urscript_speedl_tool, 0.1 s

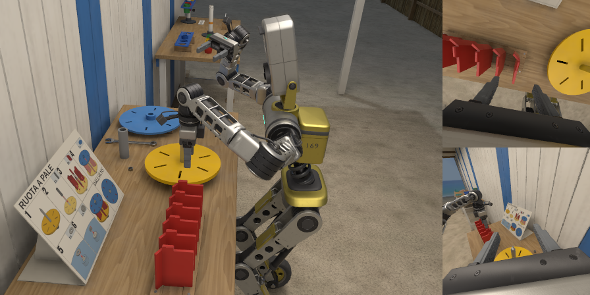R -26 464 1522, -62 18 -76, -78 -18 59, 70. L -64 664 1093, 0 100 0, 5 0 100, 70. Base. Camera 1766, 3 50 87, 100 -6 0

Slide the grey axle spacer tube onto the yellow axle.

speedl(in_tool([-0.139, 0.132, 0.200, -0.30, -0.45, 0.25]), a=5) # right
rq_move(97) # right
speedl(in_tool([0.005, -0.002, 0.146, 0.02, 0.01, 0.01]), a=5) # left
rq_move(185) # left
set_base([0.000, 0.000, 0.00])
